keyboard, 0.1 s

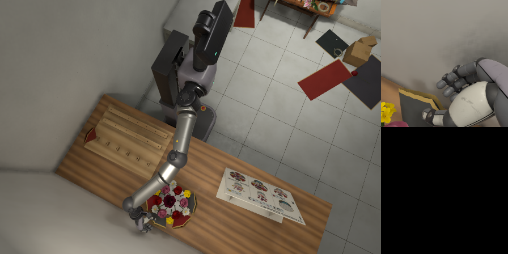R -182 1193 -216, 62 78 -9, -41 23 -88, 32, tips 13 16 104, 17 61 106, 2 60 105, -11 60 103. Base. Camera 1427, 1 97 23, 100 -1 0

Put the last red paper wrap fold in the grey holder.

> a13 r4 w15 i1 e1 thumb 0 1 0
